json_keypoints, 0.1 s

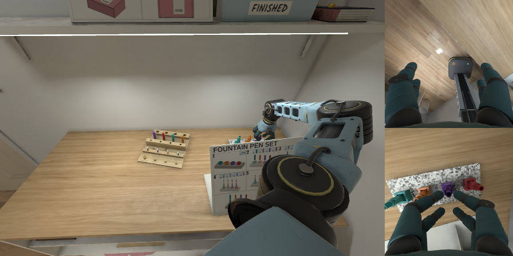R 240 -742 100, 3 -15 -99, -80 -60 6, 16, tips 18 -17 130, 19 16 130, -19 16 130, -19 -16 130. L 509 213 387, 0 0 -100, 0 -100 0, 112, tips 19 66 131, 19 -66 131, -19 -66 131, -19 66 131. Base. Head -46 41. Camera 112 -63 680, 52 -54 -66, -72 -70 0
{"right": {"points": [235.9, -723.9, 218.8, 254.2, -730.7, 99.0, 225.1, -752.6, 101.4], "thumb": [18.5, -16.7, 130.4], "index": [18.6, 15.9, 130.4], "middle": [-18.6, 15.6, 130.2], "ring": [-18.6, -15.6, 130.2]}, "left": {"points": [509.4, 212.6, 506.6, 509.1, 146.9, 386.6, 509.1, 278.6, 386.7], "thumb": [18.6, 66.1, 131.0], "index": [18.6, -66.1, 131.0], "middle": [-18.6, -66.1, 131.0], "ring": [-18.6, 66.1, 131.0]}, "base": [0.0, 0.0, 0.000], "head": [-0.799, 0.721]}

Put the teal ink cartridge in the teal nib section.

{"right": {"points": [250.0, -707.0, 251.9, 262.8, -716.4, 132.4, 243.3, -731.1, 133.9], "thumb": [18.5, -13.8, 129.7], "index": [18.6, 11.0, 129.1], "middle": [-18.6, 11.2, 129.2], "ring": [-18.6, -11.2, 129.2]}, "left": {"points": [509.1, 212.9, 506.6, 508.8, 147.2, 386.5, 508.8, 278.9, 386.7]}, "head": [-0.797, 0.721]}
